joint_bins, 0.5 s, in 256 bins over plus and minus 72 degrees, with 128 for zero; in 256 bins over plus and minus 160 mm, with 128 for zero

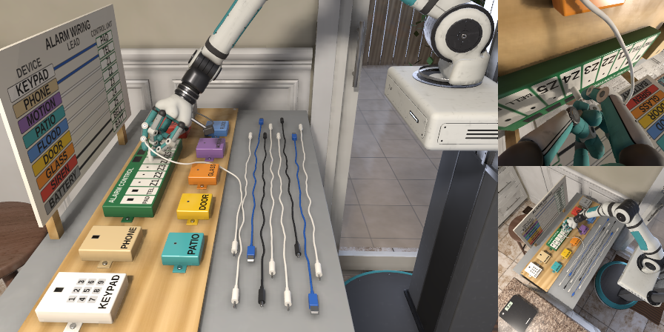R joints 10 50 92 80 32 -108, 761 8 916, 53 43 -73, 67 30 67, 19, tips 0 31 89, 14 -4 147, -1 -6 126, -8 12 148, 16 5 106. Torso joints 734. Base. Camera 471 915 1377, 4 -87 -49, -100 -4 -1

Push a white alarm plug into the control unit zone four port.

128 109 146 127 128 159 37 128 128 128 128 128 128 128 128 128 126 127 127 128 128 128 128 128 128 128
